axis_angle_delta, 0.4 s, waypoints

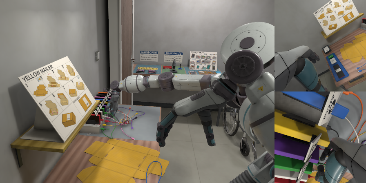R 891 -449 99, 18 97 -16, -24 -11 -96, 5, tips 24 40 133, 26 77 135, 9 54 91. L 458 449 479, 0 0 -100, -100 0 0, 119, tips 21 14 152, 30 -130 154, 6 -130 154. Base. Camera 567 998 825, 7 -94 -35, -100 -8 2

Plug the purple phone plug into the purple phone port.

right position: -0.8 -2.1 1.0; rotation: -0.21 -0.23 0.95 0.1; gripper: 0.6; thumb: 0.0 -0.1 0.0; index: 0.0 0.1 0.0; middle: 0.0 0.1 0.2
left position: -0.1 0.1 0.0; rotation: -0.20 -0.19 -0.96 0.3
base: 0.0 0.0 -0.1
